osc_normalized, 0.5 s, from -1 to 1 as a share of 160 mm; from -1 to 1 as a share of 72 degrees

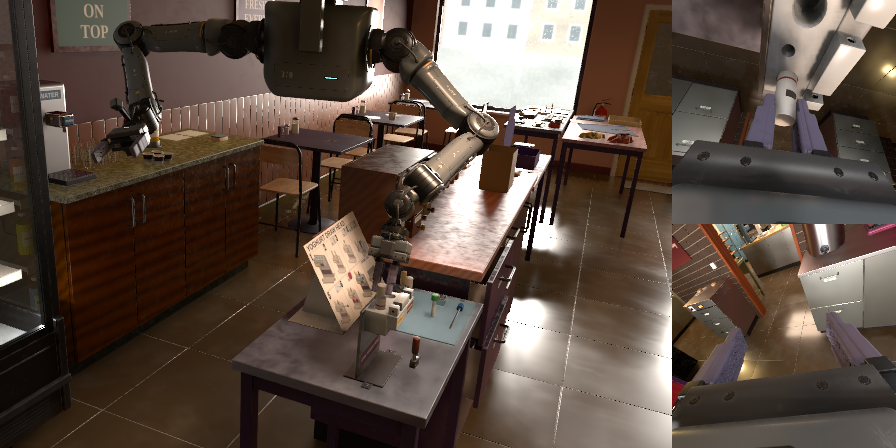R 497 -399 502, 96 14 -24, 9 -97 -22, 94. L 509 311 242, 42 -7 -91, 16 99 -1, 23. Base. Camera 1877 451 860, -93 -18 -32, -21 98 6

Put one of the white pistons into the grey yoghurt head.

[0.000, 0.000, 0.000, 0.000, 0.000, 0.000, -1.00, -0.012, -0.004, -0.122, 0.000, 0.000, 0.000, 1.00, 0.000, 0.000, 0.000]
